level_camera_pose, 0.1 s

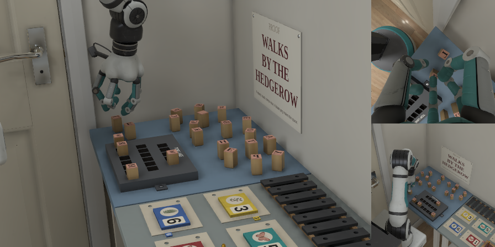R -199 479 1468, -20 97 13, 98 20 3, 28, tips 0 -29 147, 26 -9 108, 11 15 147, -11 15 147, -26 -8 108. Camera 559, -2 34 94, 100 6 0
R450620617480597513598520503028t500500500i500500500m500500500r500500500l500500500

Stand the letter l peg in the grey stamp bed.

R449621626490598518595504532028t500499500m501500500r499500501
